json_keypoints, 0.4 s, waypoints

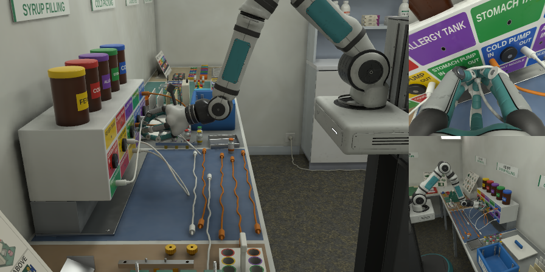R 711 -28 981, 95 -13 -29, -32 -28 -90, 8, tips 0 -9 145, 10 -4 146, 9 10 146, -9 11 146, -11 -4 146. Base. Camera 497 1192 1375, 2 -94 -33, -100 -2 -2
{"arm": {"points": [597.6, -12.1, 1016.4, 715.7, -24.1, 993.8, 706.6, -32.1, 968.2], "thumb": [0.0, -9.3, 145.2], "index": [9.9, -3.7, 145.6], "middle": [8.8, 10.1, 146.3], "ring": [-8.5, 10.9, 145.9], "little": [-10.6, -3.6, 146.4]}, "base": [0.0, 0.0, 0.000]}

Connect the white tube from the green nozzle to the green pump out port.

{"arm": {"points": [600.1, -11.7, 1016.6, 720.4, -21.5, 1000.1, 706.9, -33.4, 962.1], "thumb": [0.0, 13.6, 128.4], "index": [-22.2, 7.2, 117.8], "middle": [-13.6, -18.4, 117.7], "ring": [12.8, -17.0, 118.4], "little": [23.8, 8.1, 116.9]}, "base": [-0.1, -0.1, 0.000]}
